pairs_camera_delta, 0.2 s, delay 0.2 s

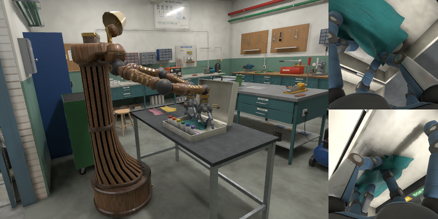R 335 115 1626, 5 97 26, -93 14 -35, 0, tips 0 -18 177, 115 0 177, -3 1 178, -124 0 174. L 244 72 1791, 5 97 26, -95 13 -29, 0, tips 0 0 176, 115 0 177, 1 -18 176, -127 0 172. Base. Camera 590, -5 -97 -26

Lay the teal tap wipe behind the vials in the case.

R: position x=+0 y=-1 z=+2 rotation rx=+0.0 ry=+0.0 rz=-0.1 thumb thumb_x=+0 thumb_y=+16 thumb_z=-10 index index_x=+0 index_y=+0 index_z=+0 middle middle_x=+3 middle_y=-26 middle_z=-19 ring ring_x=-5 ring_y=+0 ring_z=-4 | L: position x=+0 y=+0 z=+2 rotation rx=+0.0 ry=+0.0 rz=-0.1 thumb thumb_x=+0 thumb_y=-15 thumb_z=-11 index index_x=+0 index_y=+0 index_z=+0 middle middle_x=+0 middle_y=+21 middle_z=-13 ring ring_x=-2 ring_y=+0 ring_z=-1 | base forward=+0 left=+0 turn_left=+0.0
